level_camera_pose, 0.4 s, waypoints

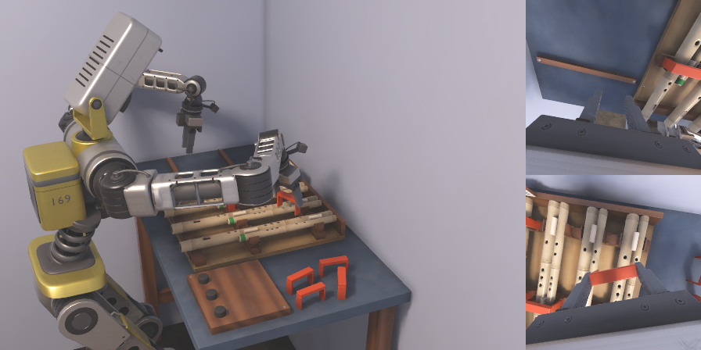R 71 859 1540, 24 94 24, 71 0 -71, 74. L -251 841 1854, -16 98 -6, 37 0 -93, 40. Base. Camera 988, 0 45 89, 100 0 0
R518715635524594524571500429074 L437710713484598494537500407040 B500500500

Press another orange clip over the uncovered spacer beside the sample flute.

R519716676531594514543500410062 L437710714484598494537500407040
